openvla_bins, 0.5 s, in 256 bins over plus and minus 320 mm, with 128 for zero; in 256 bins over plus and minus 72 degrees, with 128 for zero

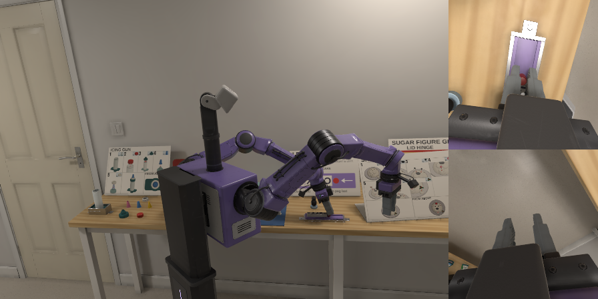R 629 230 1367, 9 95 28, 70 -27 66, 31. L 490 286 1660, 43 88 19, -22 30 -93, 12. Base. Camera 837, -9 -95 -29

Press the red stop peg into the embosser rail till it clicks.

128 128 128 128 128 128 83 128 132 129 128 128 128 0 128 128 128
